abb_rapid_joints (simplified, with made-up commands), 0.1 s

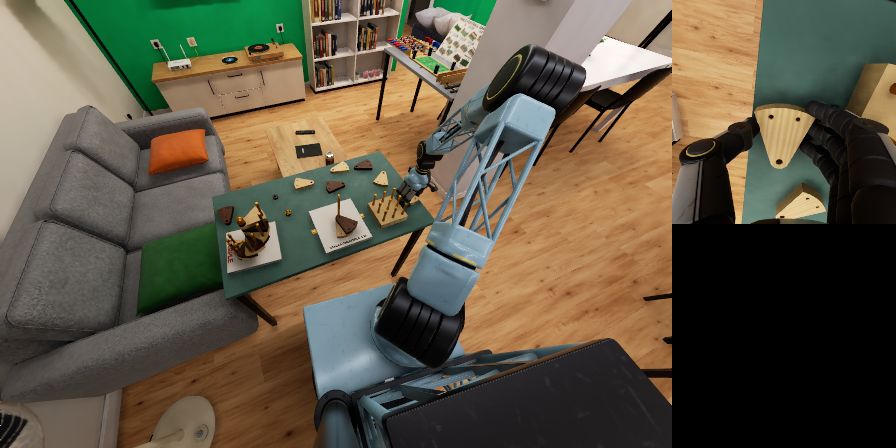R joints 46 50 18 101 -26 33 -118, 628 -365 784, 0 0 -100, -27 96 0, 62, tips 0 -44 176, 30 37 178, 0 42 179, -30 35 178. Torso joints 499. Base. Camera 9 185 1639, 54 -14 -83, -25 -97 0
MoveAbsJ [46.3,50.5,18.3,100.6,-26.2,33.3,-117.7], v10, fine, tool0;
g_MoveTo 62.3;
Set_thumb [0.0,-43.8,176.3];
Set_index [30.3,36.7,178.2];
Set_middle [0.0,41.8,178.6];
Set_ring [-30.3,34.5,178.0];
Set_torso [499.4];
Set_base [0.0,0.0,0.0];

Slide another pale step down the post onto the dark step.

g_MoveTo 64.2;
Set_thumb [0.0,-42.0,175.7];
Set_index [30.3,30.2,177.7];
Set_middle [0.0,41.1,177.9];
Set_ring [-30.3,28.0,178.0];
Set_base [-0.1,0.0,0.0];
